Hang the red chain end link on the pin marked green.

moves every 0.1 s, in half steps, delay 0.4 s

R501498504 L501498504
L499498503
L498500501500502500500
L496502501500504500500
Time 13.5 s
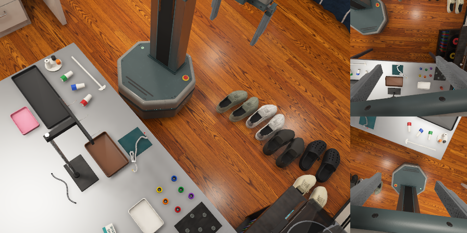C563 R455684469500600500421500561128e384634511 L558666402500600500579500439128e490599453

L493508497498508501500e492516491
L489512495498512501500e487524487
L487518492498514501500e483532482
L485524488498518501500e481536479
L481530486498522501500e478542478
L480534485497526502500e476548475
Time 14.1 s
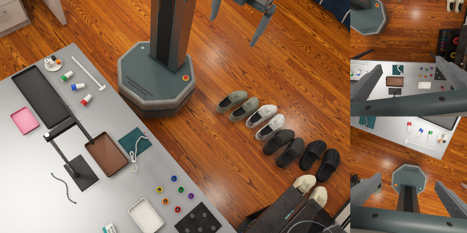C563 R455684469500600500421500561128e384634511 L557667402500600500577500436128e489601452

L478538481497530502500e475554474
L477544480496532501500e474562472
L477550477496536501500e471568471
L476554475493540500500e471576471
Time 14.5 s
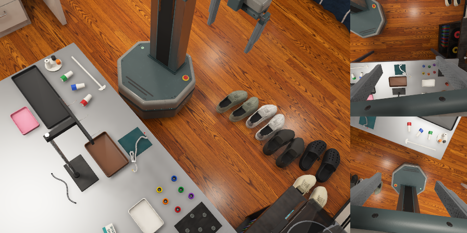C563 R455684469500600500421500561128e384634511 L554672399499600499570500428128e486607449

L475558474493544500500e473582470
L474564472493548500500e471588471
L474568472492552498500e474592472
L475572471492554498500e472602473
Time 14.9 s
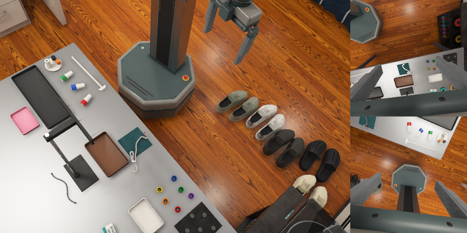C563 R455684469500600500421500561128e384634511 L551680395498600498555499416128e482617444

L475578471491558497500e473612475
L478582471489560495500e475616478
L478584471489564495500e477618484
L480586475488568493500e484624484
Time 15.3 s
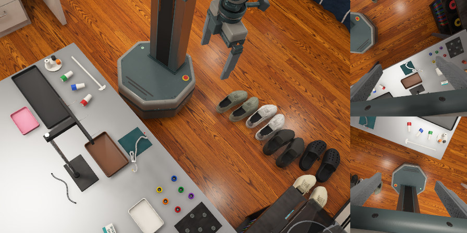C563 R455684469500600500421500561128e384634511 L546691390497600494529495405128e477631440

L482590476488572493500e484626491
Re500502500 L484592480487574492500e488632496
L485594481488578489500e491638504
Re497504499 L487594485487580487500e494640506
